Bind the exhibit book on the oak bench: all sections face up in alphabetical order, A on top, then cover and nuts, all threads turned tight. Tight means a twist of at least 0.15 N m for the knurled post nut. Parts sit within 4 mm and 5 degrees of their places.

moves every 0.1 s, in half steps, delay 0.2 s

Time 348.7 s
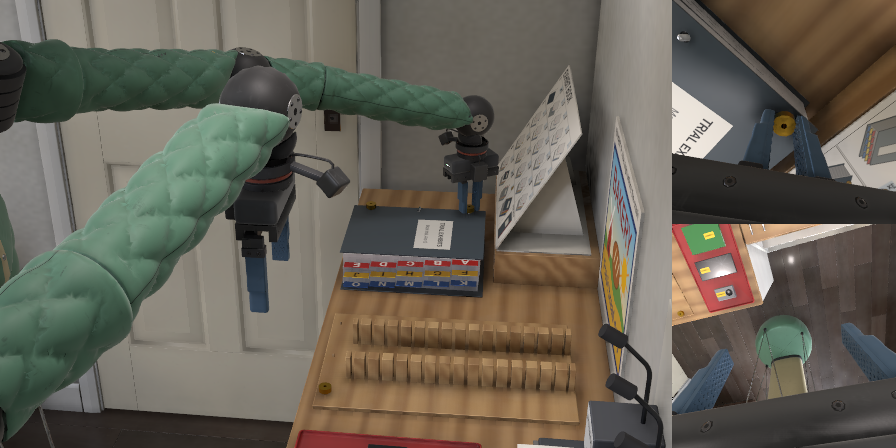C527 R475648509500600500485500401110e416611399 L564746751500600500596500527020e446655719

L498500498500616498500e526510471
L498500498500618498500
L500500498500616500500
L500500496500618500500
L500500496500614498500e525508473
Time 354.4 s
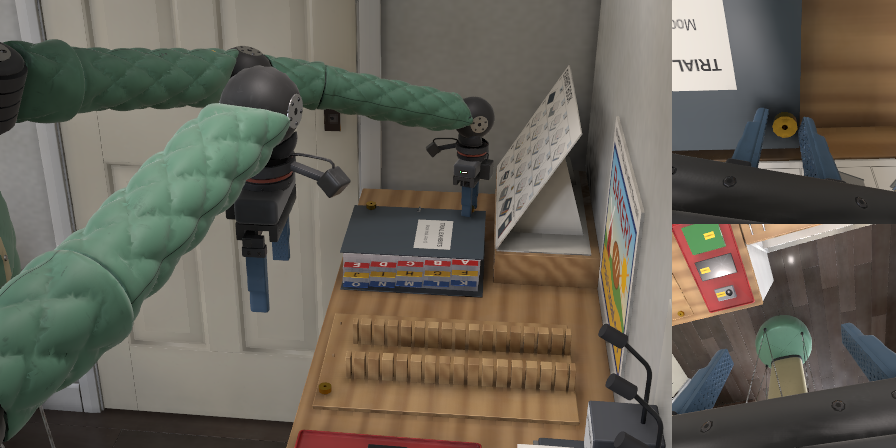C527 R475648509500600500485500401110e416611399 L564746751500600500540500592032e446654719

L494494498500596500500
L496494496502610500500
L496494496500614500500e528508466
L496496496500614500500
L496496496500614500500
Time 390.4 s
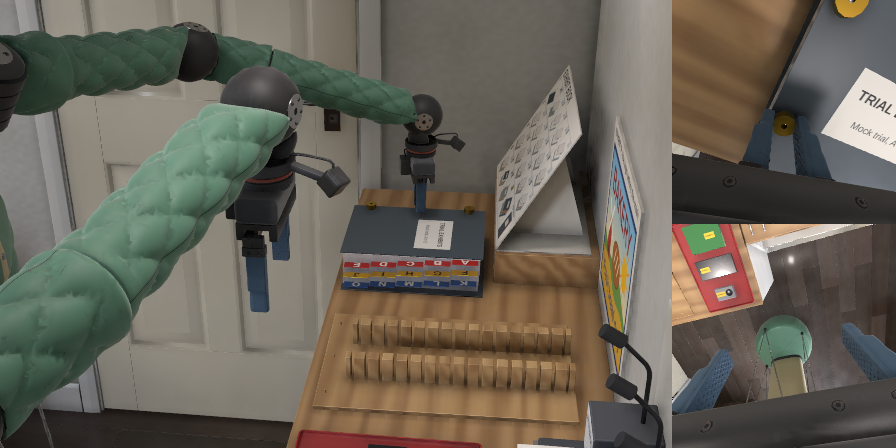C527 R475648509500600500485500401110e416611399 L538746755499600500495500400020e418648742

L502500496500616498500e519510487
L502500496500616500500
L502500496500614500500
L500500496498618500500
L500500496498618500500e519508487
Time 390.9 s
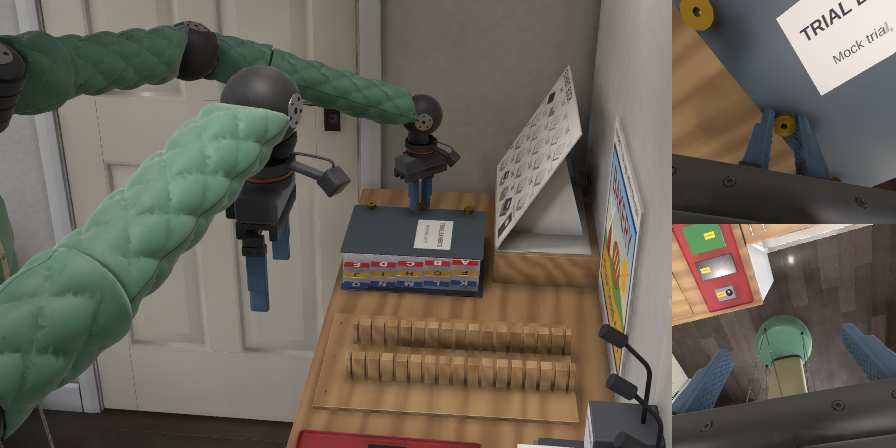C527 R475648509500600500485500401110e416611399 L538746755500600500412500452020e418648742

L500500496500616500500
L500500496500616498500
L500500496500604498500
L500500496500584500512
L500500496500522500500
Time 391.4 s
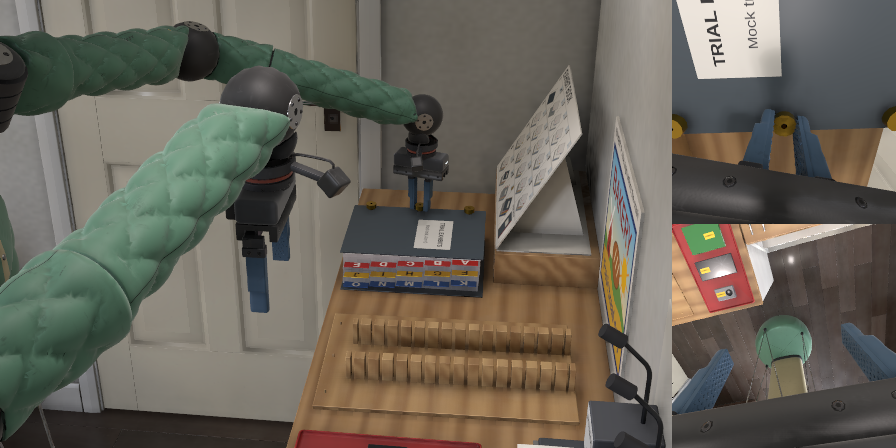C527 R475648509500600500485500401110e416611399 L538746755499600500413499549020e418648742

L500500496500456498500e521506487
L500498498500412498500
L498492498500392498500
L496494498500388500500
L496494498500384500500e521510487
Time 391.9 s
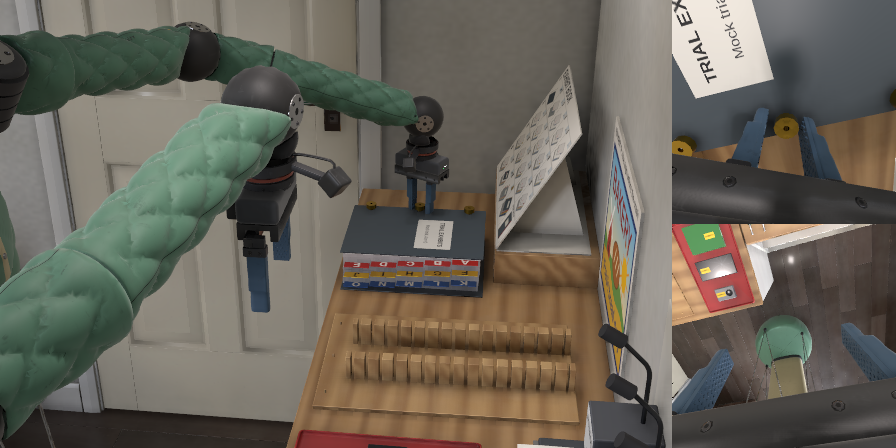C527 R475648509500600500485500401110e416611398 L538747755500600500414500551032e418648742

L498496498500386500500
L498496498500384500500
L498496498500386500500
L498496498500382500500e519508487
L498494498500384500500
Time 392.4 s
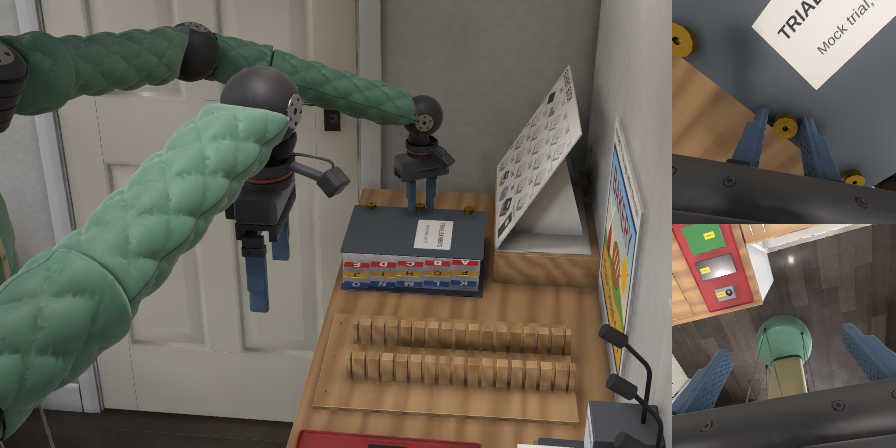C527 R475648509500600500485500401110e416611398 L538746755500600500411500455032e418649742

L498494498500386500500
L496494498500384500500
L496496498500386500500e521508487
L496496498500386500500
L498496498500384500500
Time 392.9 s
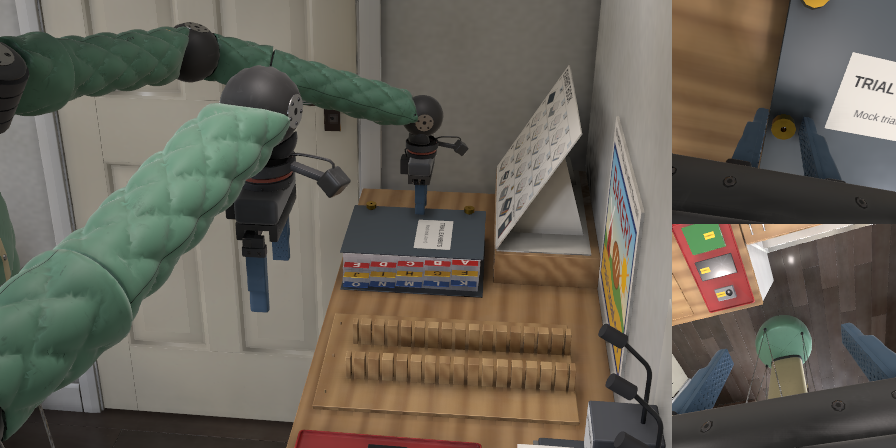C527 R475648509500600500485500401110e416611398 L538746755500600500492500400032e418649742

L498496498500382500500
L498496498500384500500e521508487
L498496498502386500500
L498494498502384500500
L498494498500386500500
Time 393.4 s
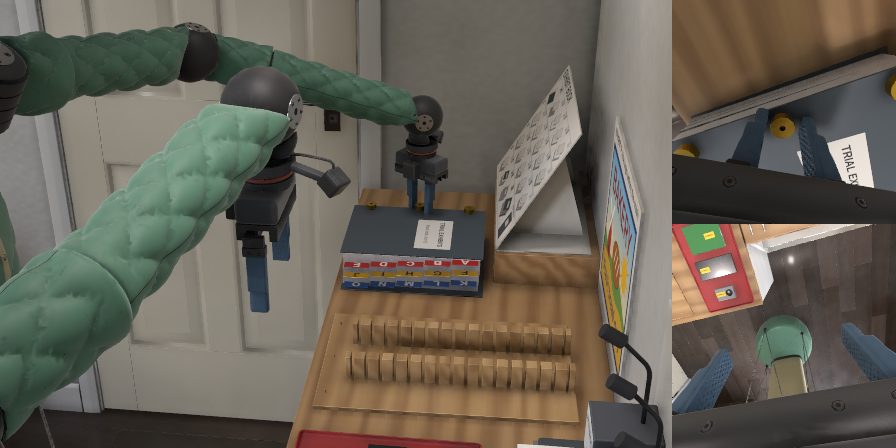C527 R475648509500600500485500401110e416611398 L538747755500600500581500441032e418648742

L496494498500386500500e519510487
L498496498500384500500
L498496498500388500500
L498496498500396498500
L496494498502412500500e517506487
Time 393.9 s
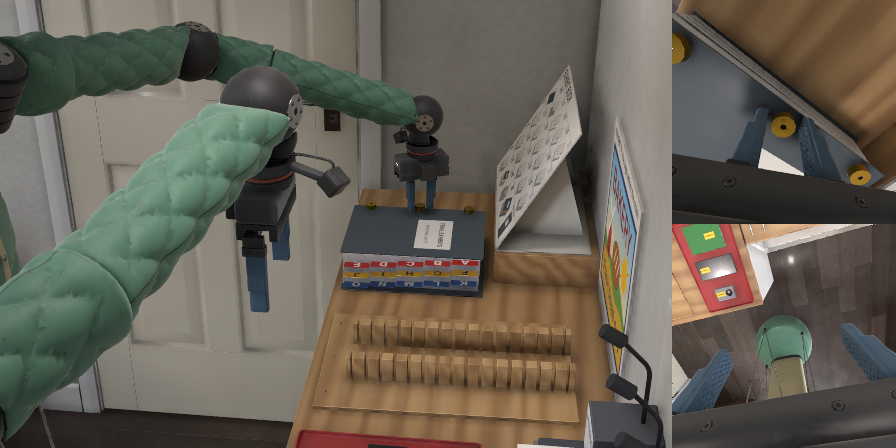C527 R475648509500600500485500401110e416611398 L538746755499600500593501537032e418648742

L496496498502446500500
hold
L498496498
hold
hold
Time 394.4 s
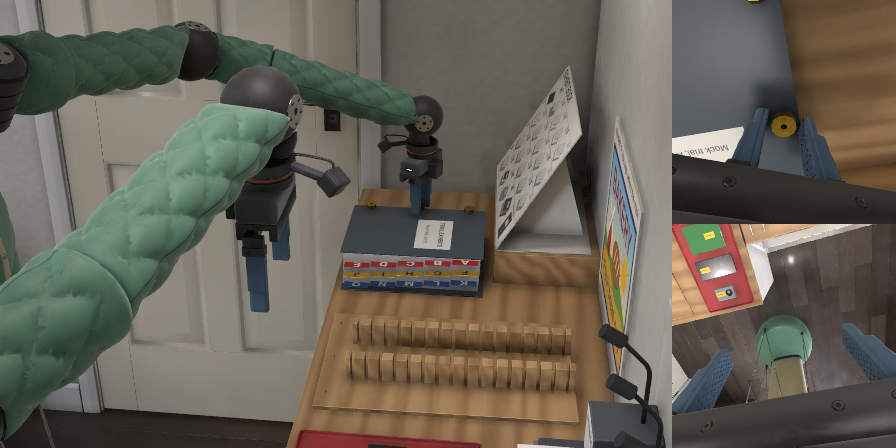C527 R475648509500600500485500401110e416611398 L538747755500600500554500584032e418648742

hold
L496494498
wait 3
L498496498500532500468
L498496498500568500500
L496496498500598500500
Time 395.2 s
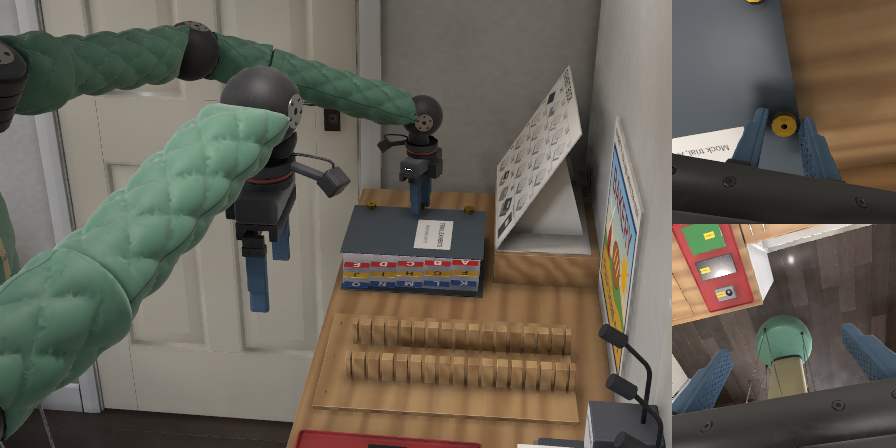C527 R475648509500600500485500401110e416611398 L538746755500600500554500584032e418648742

L496496500500608500500e519510487
L496496500500614500500
L498496500500614500500
L498496500500616500500e521508487
L498496500500614500500
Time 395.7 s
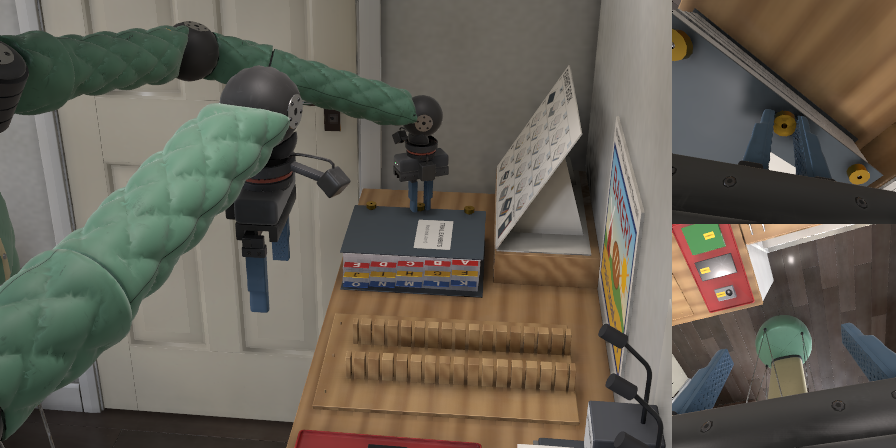C527 R475648509500600500485500401110e416611398 L538746754500600500598500520020e418648742

L500496500500616500500
L500496500500616500500
L500496500500614500500
L500496500500616500500e521506487
L500496500500618500500
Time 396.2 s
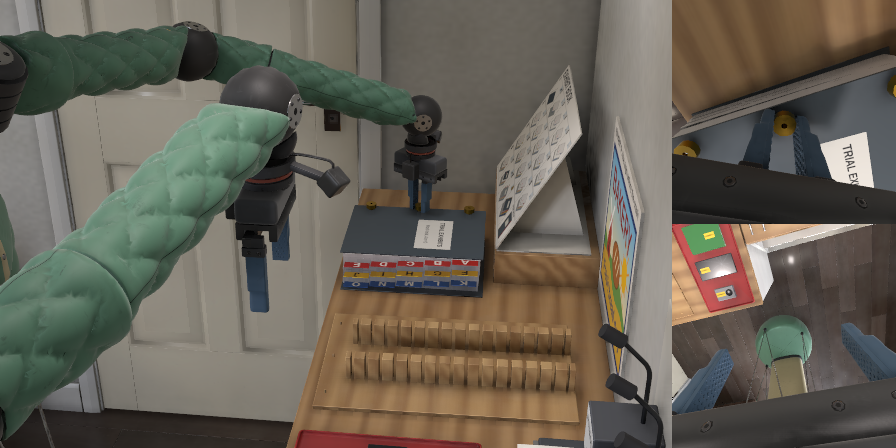C527 R475648509500600500485500401110e416611399 L537746755500600500568500427020e418649742

L502496498500614500500
L502496498500616500500
L502496498500616498500e519508487
L502496498500616498500
L500496496500616498500
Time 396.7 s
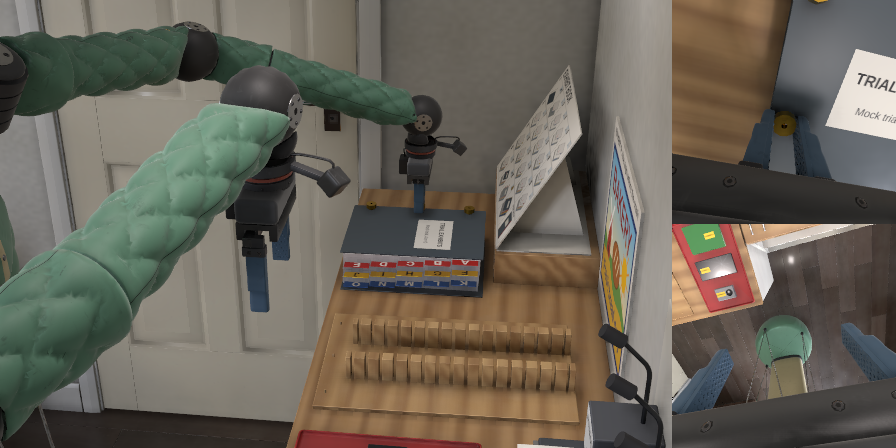C527 R475648509500600500485500401110e416611399 L537746755499600500474500403020e418649742

L500496496500616500500
L500496496498618500500e519508487
L500496494498616500500
L500494494500616500500
L500494494500614500500
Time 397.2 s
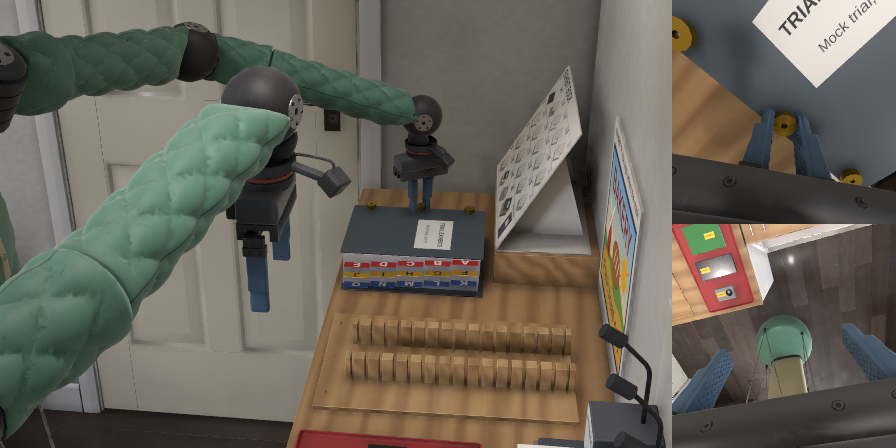C527 R475648509500600500485500401110e416611399 L538746755500600500404500472020e418648742

L498496494498614500500
L498494494498604500500e521508485
L498494494498582500512
L498494494500520500500
L496494494500456500500
